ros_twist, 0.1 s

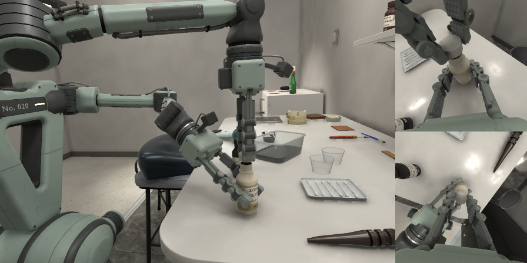R 714 -93 133, 0 0 -100, 22 -97 0, 27. L 715 -94 44, 73 -36 -58, -44 -90 0, 40. Camera 723 -550 267, -21 95 -21, 98 21 -6

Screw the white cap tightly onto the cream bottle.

right_twist: {linear: {x: 0.000, y: 0.000, z: -0.023}, angular: {x: 0.00, y: 0.00, z: 0.00}}
right_gripper: {position: 0.000}
left_twist: {linear: {x: 0.000, y: 0.000, z: 0.000}, angular: {x: 0.00, y: 0.00, z: 0.00}}
left_gripper: {position: 0.001}
